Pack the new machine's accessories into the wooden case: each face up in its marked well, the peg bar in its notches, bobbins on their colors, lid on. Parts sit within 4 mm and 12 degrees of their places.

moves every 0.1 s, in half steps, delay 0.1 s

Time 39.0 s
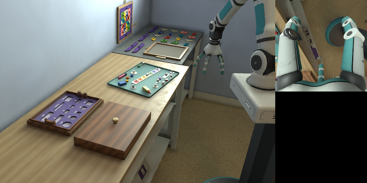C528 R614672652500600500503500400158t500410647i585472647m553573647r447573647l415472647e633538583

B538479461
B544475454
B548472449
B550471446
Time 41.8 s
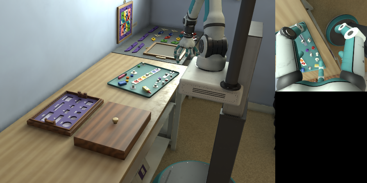C528 R581678695501600500478500402122t500428647i564479647m540555647r460555647l436479647e591538629

R393542453502484502500t500508500i489503500m493491500r507491500l511503500
R398546446502484502500t500508500i489503500m493491500r507491500l511503500
R403548442500486502500t500508500i489503500m493491500r507491500l511503500
R408550437500486502500t500508500i489504500m493491500r507491500l511504500
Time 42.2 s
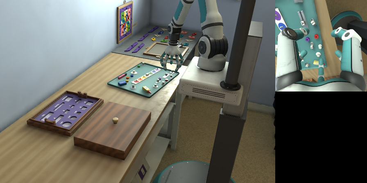C528 R558688684501600500490500401098t500438647i552483647m532544647r468544647l448483647e580541631

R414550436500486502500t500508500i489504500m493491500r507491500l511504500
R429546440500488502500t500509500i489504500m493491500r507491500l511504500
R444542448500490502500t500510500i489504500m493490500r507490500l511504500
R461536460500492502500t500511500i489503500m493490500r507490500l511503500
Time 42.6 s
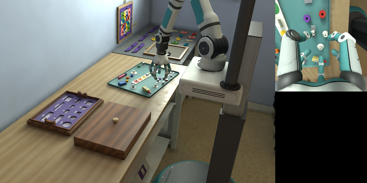C528 R540699671501600500499500400073t500449647i539488647m524533647r476533647l461488647e567545632

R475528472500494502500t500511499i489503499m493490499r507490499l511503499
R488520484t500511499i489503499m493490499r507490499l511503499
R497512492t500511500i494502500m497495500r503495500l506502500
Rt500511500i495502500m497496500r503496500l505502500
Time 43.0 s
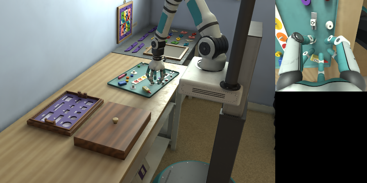C528 R535705666500600500503500400044t500463646i526491647m516522647r484522647l474491647e560549633

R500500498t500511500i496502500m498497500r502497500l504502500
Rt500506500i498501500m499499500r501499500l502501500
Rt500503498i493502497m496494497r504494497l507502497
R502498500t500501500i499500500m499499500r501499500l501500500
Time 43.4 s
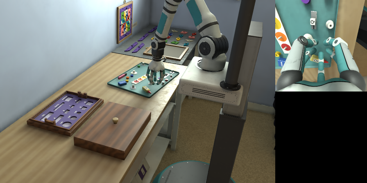C528 R535706666500600500503500400032t500474647i522493647m514519647r486519647l478493647e560549634

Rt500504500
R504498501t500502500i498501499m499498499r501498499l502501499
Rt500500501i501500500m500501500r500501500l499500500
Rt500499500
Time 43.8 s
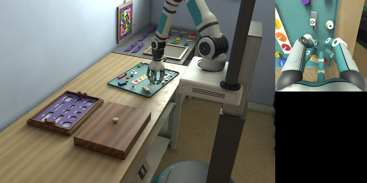C528 R535705666500600500503500400026t500477646i519494646m512516646r488516646l481494646e560549634

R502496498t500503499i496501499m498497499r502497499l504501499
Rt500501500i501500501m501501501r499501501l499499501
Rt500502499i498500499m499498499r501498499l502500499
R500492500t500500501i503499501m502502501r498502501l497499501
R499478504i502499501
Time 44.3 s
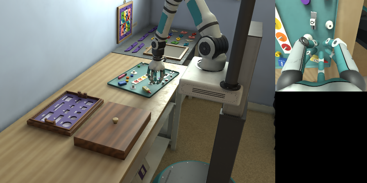C528 R535705666500600500503500400026t500478646i519494646m512516646r488516646l481494646e560549634

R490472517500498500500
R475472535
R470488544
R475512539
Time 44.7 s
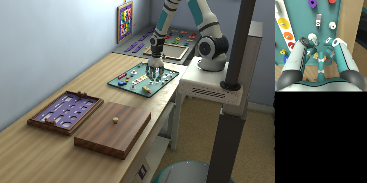C528 R532700670500600500504500400028t500478647i521493647m513518646r487518646l479493646e561548632

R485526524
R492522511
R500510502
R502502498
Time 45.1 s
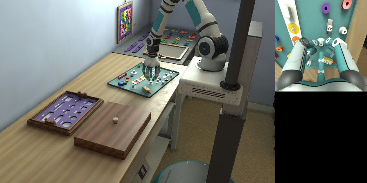C528 R528704676500600500504500400028t500478647i521493647m513518646r487518646l479493646e558552637

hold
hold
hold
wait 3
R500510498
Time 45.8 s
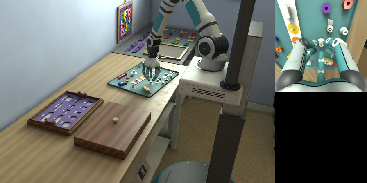C528 R528705676500600500504500400028t500478647i521493647m513518646r487518646l479493646e558553637

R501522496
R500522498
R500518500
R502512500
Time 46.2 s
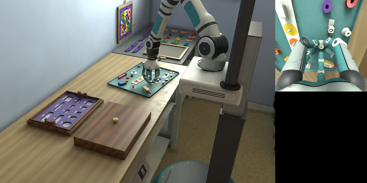C528 R528709676500600500504500400028t500478647i521493647m513518646r487518646l479493646e556555639

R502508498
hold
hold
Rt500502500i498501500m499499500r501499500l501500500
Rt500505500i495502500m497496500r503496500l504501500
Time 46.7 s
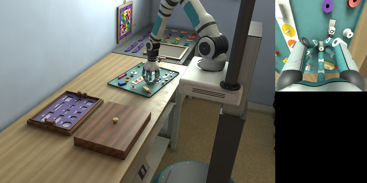C528 R528711676500600500504500400028t500478647i521493647m513518646r487518646l479493646e555557640

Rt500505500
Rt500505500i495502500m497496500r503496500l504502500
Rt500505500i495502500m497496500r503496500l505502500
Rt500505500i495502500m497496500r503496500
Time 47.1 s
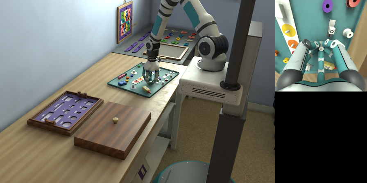C528 R528711676500600500504500400017t500484647i516495647m510514647r490514647l483494647e555557640

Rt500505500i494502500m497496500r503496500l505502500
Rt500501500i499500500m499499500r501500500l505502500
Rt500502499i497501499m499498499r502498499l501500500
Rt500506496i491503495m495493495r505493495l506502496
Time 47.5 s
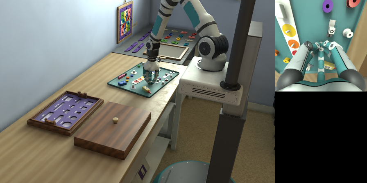C528 R528710676500600500504500400013t500487648i513496648m509512648r491512648l487496648e555556640

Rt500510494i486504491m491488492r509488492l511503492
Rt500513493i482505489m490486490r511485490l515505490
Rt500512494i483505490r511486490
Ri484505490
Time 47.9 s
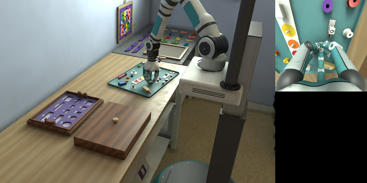C528 R528710676500600500504500400010t500488647i512497647m508511647r491511647l488496646e555556640

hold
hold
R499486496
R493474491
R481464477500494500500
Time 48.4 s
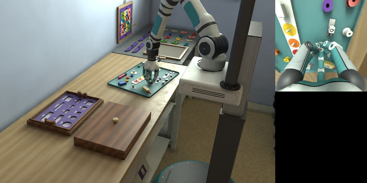C528 R527709675500600500504500400010t500488647i512497647m508511647r491511647l488496646e556556639

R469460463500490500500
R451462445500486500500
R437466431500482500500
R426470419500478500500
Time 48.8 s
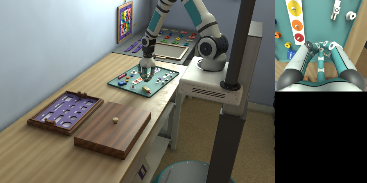C528 R518701666500600500512500401010t500488647i512497647m508511647r491511647l488496646e555550631

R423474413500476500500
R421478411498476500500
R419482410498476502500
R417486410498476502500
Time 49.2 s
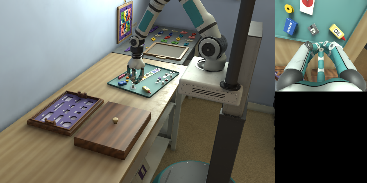C528 R501696647501600501530500405010t500488647i512497647m508511647r491511647l488496646e549548619

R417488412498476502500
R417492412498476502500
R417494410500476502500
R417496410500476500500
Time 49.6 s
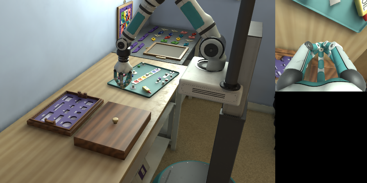C528 R482694627500600501547500412010t500488647i511497647m508511647r491511647l488496646e541549608

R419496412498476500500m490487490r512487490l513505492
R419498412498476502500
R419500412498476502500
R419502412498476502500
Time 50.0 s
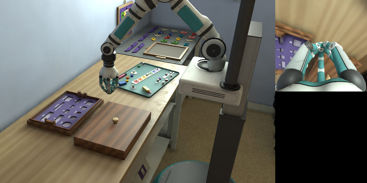C528 R464693607501600501563500422010t500488647i511497647m508511647r492511647l488496646e533554598

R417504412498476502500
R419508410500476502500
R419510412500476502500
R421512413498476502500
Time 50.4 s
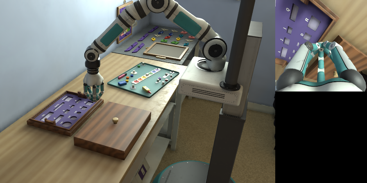C528 R445695587500600501576500435010t500488647i511497647m508511647r492511647l488496646e523564589

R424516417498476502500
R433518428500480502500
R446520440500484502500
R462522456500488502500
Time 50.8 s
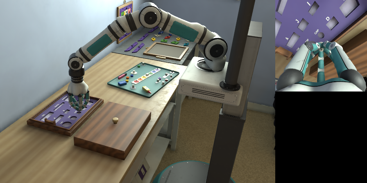C528 R429699569500600501586500448010t500488647i511497647m508511647r492511647l488496646e515579580

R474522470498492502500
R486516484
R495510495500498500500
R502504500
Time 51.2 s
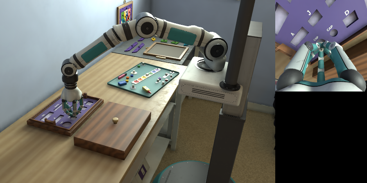C528 R423704563500600500588500453010t500488647i511497647m508511647r492511647l488496646e511590576

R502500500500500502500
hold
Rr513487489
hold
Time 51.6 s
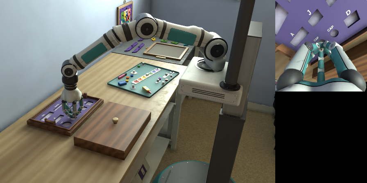C528 R423705563500600500588500453010t500488647i511497647m508511647r492511647l488496646e511591576

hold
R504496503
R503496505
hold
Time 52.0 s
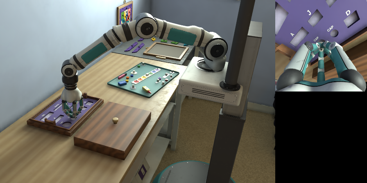C528 R423705563500600500588500453010t500488647i512497647m508511647r492511647l488496646e511591576

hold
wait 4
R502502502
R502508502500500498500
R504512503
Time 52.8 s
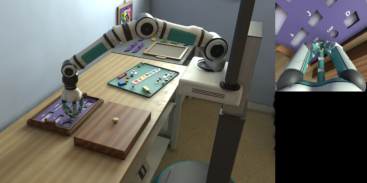C528 R423705564500600500588500453010t500488647i512497647m508511647r492511647l488496646e511591576

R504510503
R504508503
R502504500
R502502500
